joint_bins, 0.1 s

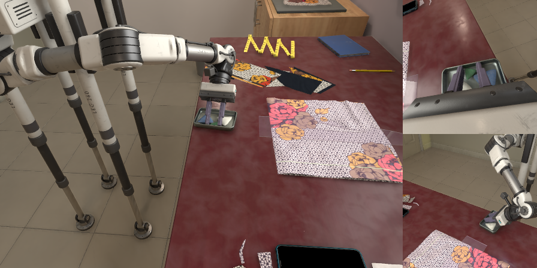R joints -88 103 -122 68 91 -111 -28, 129 557 19, 77 -5 -64, -7 -100 -1, 29. Torso joints 509. Camera 779 652 531, -74 -16 -65, -17 98 -5

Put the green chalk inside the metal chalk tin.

128 129 129 129 128 127 128 92 128
